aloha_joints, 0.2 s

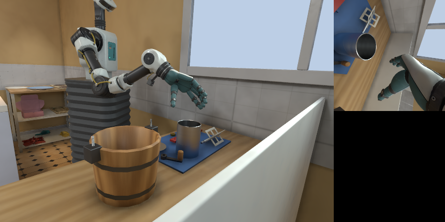R joints 36 21 84 16 -68 -60, 642 -426 237, 41 -59 -70, 76 64 -9, 96, tips 15 -12 123, 21 106 124, 4 106 125, -13 107 122, -28 104 102. Torso joints 421. Base. Camera 746 -1074 366, -26 94 -23, 96 28 4
[0.635, 0.366, 1.470, 0.287, -1.189, -1.054, 1.00, 0.015, -0.012, 0.123, 0.021, 0.106, 0.124, 0.004, 0.106, 0.125, -0.013, 0.107, 0.122, -0.028, 0.104, 0.102, 0.421, 0.000, 0.000, 0.000]

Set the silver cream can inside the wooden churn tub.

[0.715, 0.349, 1.417, 0.393, -1.320, -1.000, 1.00, 0.015, -0.012, 0.123, 0.021, 0.106, 0.124, 0.004, 0.106, 0.125, -0.013, 0.107, 0.122, -0.028, 0.104, 0.102, 0.421, 0.000, 0.000, 0.000]
